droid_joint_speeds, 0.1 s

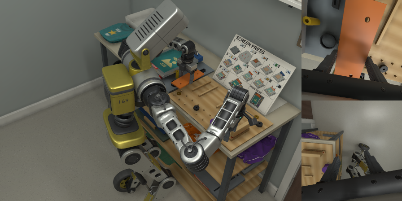R joints 98 90 -74 121 -76 111 90, 299 -389 1056, 0 0 -100, -83 -56 0, 60. L joints 67 50 -70 122 -103 99 -92, 371 183 909, 2 0 -100, 35 -94 0, 70. Torso joints 395. Base. Camera -311 -1139 2051, 25 71 -66, 94 -34 -1

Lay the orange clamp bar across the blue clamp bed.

[0.00, 0.01, 0.00, 0.00, 0.00, 0.00, -0.01, 0.46, 0.04, 0.37, 0.20, -0.47, 0.15, -0.02, 0.16, 0.49, 0.000, 0.000, 0.000, 0.00]
